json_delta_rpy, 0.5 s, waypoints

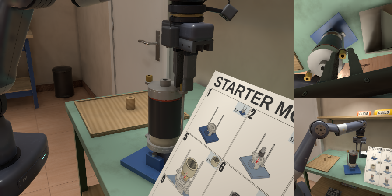R 602 -107 222, 0 0 -100, 53 -85 0, 21. Camera 577 -656 394, -9 93 -35, 100 9 -1

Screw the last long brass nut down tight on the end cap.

{"arm": {"position": {"x": 0.1, "y": 0.5, "z": -0.5}, "rotation": {"roll": 0.4, "pitch": -0.3, "yaw": 66.9}}}
